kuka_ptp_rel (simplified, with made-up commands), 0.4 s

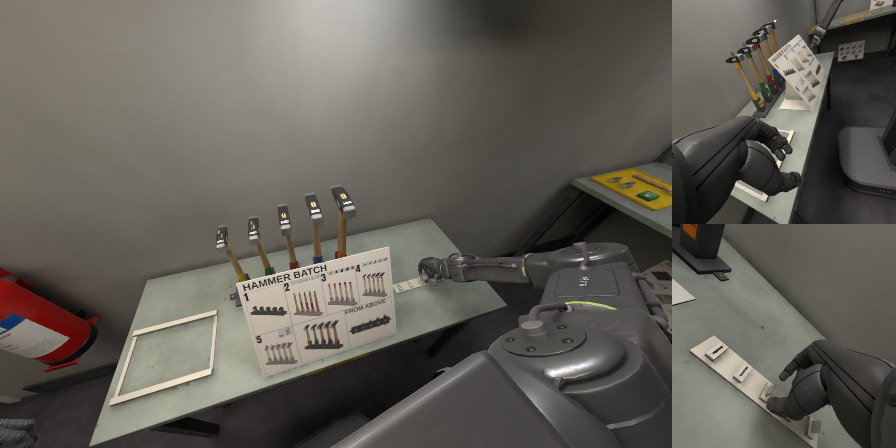R joints 29 74 -81 74 12 -5 83, 405 -526 42, -1 1 -100, 99 -15 -1, 15, tips 13 20 105, 12 59 106, 5 36 62, -9 33 55, -18 33 50. L joints 15 90 -43 87 136 -67 -70, 341 442 236, -34 -18 -92, -57 82 4, 23, tips 13 -21 105, 20 -58 105, 5 -57 105, -8 -34 55, -18 -33 49. Torso joints 807. Base. Head -25 44. Camera 126 -35 761, 65 -31 -70, -43 -90 0

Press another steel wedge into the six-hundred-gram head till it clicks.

R: PTP_REL {A1 0.18, A2 -0.04, A3 -0.10, A4 0.30, A5 0.09, A6 -0.36, A7 -0.07}
R: GRIP(14.6)
L: GRIP(23.5)
